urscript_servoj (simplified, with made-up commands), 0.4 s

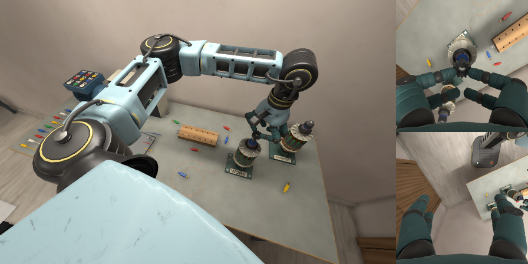R joints 24 144 4 91 -34 115 95, 273 -389 589, 0 0 -100, 0 100 0, 112, tips 19 -66 131, 19 66 131, -19 66 131, -19 -66 131. L joints 92 32 -87 101 -87 93 145, 454 83 252, 0 0 -100, 24 97 0, 16, tips 19 16 109, 19 -16 109, -19 -10 107, -19 11 106. Torso joints 774. Base. Head 42 54. Camera 107 48 645, 43 39 -81, 67 -74 0
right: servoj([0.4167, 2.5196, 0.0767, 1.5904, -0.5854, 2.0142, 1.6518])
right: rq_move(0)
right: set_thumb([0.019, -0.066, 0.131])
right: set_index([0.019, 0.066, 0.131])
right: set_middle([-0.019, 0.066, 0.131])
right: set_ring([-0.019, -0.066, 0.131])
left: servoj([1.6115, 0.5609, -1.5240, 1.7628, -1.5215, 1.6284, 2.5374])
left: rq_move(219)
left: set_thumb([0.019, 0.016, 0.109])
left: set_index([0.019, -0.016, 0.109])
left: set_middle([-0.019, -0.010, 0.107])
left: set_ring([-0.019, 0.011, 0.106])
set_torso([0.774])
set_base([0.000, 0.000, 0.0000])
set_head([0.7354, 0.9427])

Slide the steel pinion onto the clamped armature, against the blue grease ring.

left: servoj([1.5902, 0.5613, -1.5335, 1.7588, -1.5326, 1.6092, 2.5322])
left: rq_move(253)
left: set_thumb([0.019, 0.012, 0.107])
left: set_index([0.019, -0.009, 0.105])
left: set_middle([-0.019, -0.010, 0.106])
left: set_ring([-0.019, 0.010, 0.106])
set_base([0.000, 0.000, -0.0001])
set_head([0.7328, 0.9419])
